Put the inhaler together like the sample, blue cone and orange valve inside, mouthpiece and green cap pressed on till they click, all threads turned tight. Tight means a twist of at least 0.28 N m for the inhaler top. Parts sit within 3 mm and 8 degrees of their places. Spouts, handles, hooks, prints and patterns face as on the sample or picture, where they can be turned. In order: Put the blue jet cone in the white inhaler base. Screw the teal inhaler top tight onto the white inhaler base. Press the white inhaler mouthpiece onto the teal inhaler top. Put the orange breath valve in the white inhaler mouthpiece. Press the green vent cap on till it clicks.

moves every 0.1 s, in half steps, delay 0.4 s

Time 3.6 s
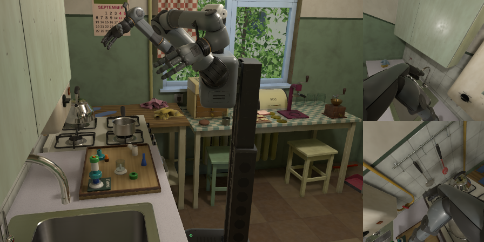C520 R410545688491547412415543531096t517487622i529606624m506607625r482607621e490573760 L485553527418555517523503597096t517513622i529394623m506393625r482393621e481522612

R502496496497500500500
R500494487489500499500
R501490479480500497500e500504503
R504484469474502495500e501504502
R505478461467502493500e501504502
R507474457457502490500e501510502
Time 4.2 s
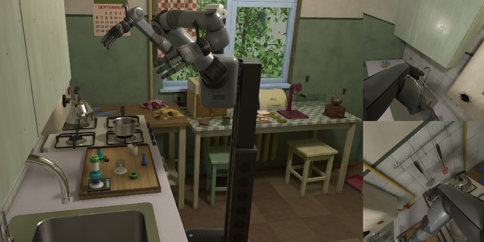C520 R411544688491545411416544531096t517487622i529606624m506607625r482607621e490573760 L485553527418555517523503597096t517513622i529394623m506393625r482393621e481522612

R509468455448502485500e506512505
R509462455439502479500e506512505
R508454461432502471500e505514504
R506450468425502464500e504522502
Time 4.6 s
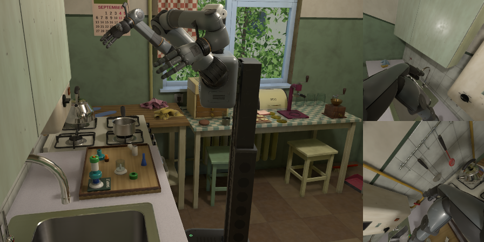C520 R411540680492525404418553521096t517487622i529606623m506607625r482607621e490575760 L485553528418555517523503597096t517513622i529394623m506393625r482393621e481522612

R505442476420502458500e504520502
R501436489415500452500e504516502
R500430503409498447500e504512502
R495428516405496439500e504512502
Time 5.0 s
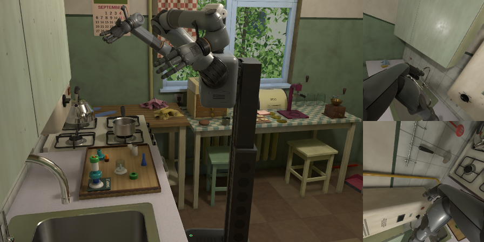C520 R413529671491480403429570492096t517487622i529606623m506607625r482607621e491577761 L485553528418555517523503597096t517513622i529394623m506393625r482393621e481522612

R488438527403494433500e499508498
R478452534401492427500e499506498
R468476540403492423500
R459506542404492418500
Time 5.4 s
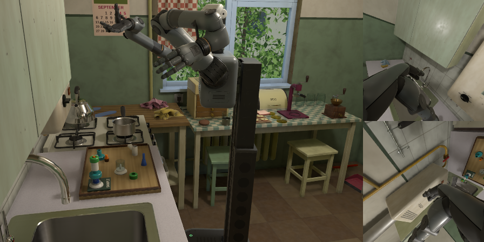C520 R412513670474430434457570443096t517487622i529606623m506607625r482607621e492580761 L485553527418555517523503597096t517513622i529394623m506393625r482393621e481522612

R452536537407492415500e499506498
R452566529412496411500e498510497
R459592522418500409500e498508497
R469616512422504409500e499506498
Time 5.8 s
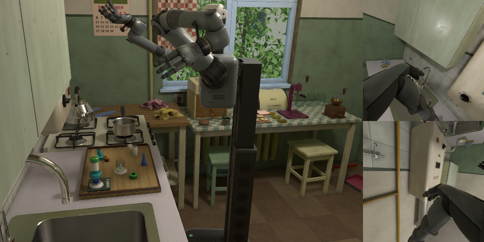C520 R405505680433427488490525404096t517487622i529606623m506607625r482607621e492581761 L485553527418555517523503597096t517513622i529394623m506393625r482393621e481522612

R484630502429508411500e499502498
R501636494439512414500e499502498
R517636492447516417500e499500498
R531636488456520420500e500502500
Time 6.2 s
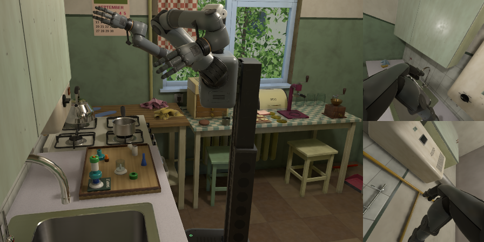C520 R394523687402487516489464407096t517487622i529606623m506607625r482607621e492583761 L485553527418555517523503597096t517513622i529394623m506393625r482393621e481522612

R543628490464522424500e500504500
R550618492469524430500e499504498
R552612498474526434500e498506497
R548602503478526439500e502514499
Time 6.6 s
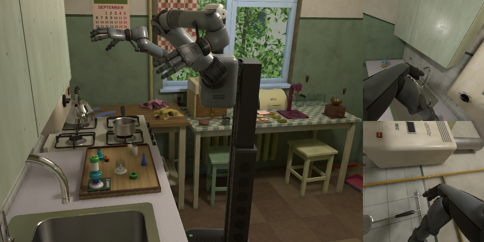C520 R395555686418555515451445432096t517487622i529606623m506607625r482607621e492584760 L485553527418555517523503597096t517513622i529394623m506393625r482393621e481522612

R542594506480526445500e500516497
R533576507482526453500
R525560506485522461500
R518542504489516473500
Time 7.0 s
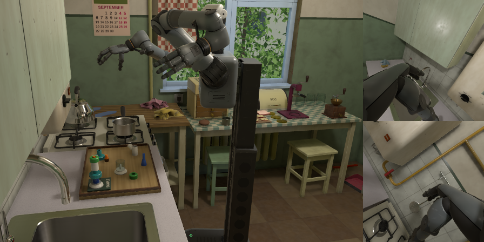C520 R407582684458590509417466455096t517487622i529606623m506607625r482607621e492585760 L485553527418555517523503597096t517513622i529394623m506393625r482393621e481522612

R511524501493510485500
R506510501
hold
hold
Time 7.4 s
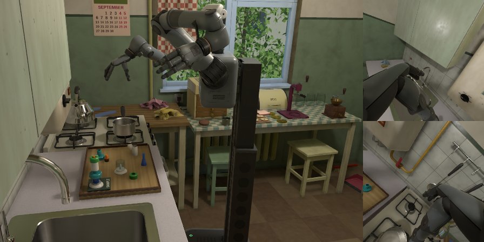C520 R415598685491600501404491474096t517487622i529606623m506607625r482607621e492589760 L485553528418555517523503597096t517513622i529394623m506393625r482393621e481522612

hold
Le488510491
Le475524481
Le469532476
hold
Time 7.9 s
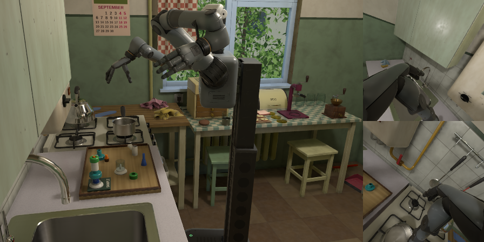C520 R416601685495600499403495477096t517487622i529606623m506607625r482607621e492590759 L485553527418555517523503597096t517513622i529394623m506393625r482393621e481522612

Le491510492
hold
hold
hold
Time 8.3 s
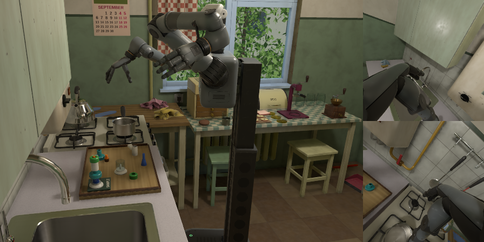C520 R416601685495600499403495477096t517487622i529606623m506607625r482607621e492590759 L485553528418555517523504597096t517513622i529394623m506393625r482393621e477527609

hold
B500500502
B500500512
B500500528
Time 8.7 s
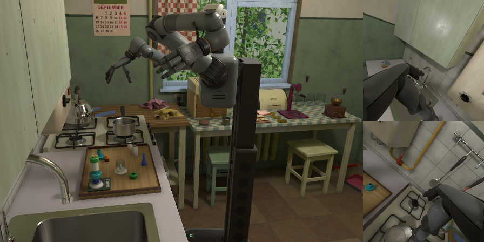C520 R416601685495600499403495477096t517487622i529606623m506607625r482607621e492590759 L485553528418555517523503597096t517513622i529394623m506393625r482393621e475528608

L503500498 B500500545
R501498494502500499500 B500500558
R501498492 L504502492 B500500566
B500500571
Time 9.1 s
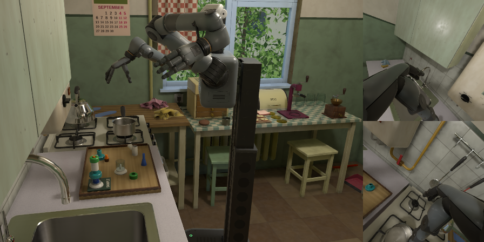C520 R416601684495600499403495476096t517487622i529606623m506607625r482607621e491590759 L486553527418555517522503597096t517513622i529394623m506393625r482393621e476528607

B500500570
R501500502 B500500567
B500500559
B500500548
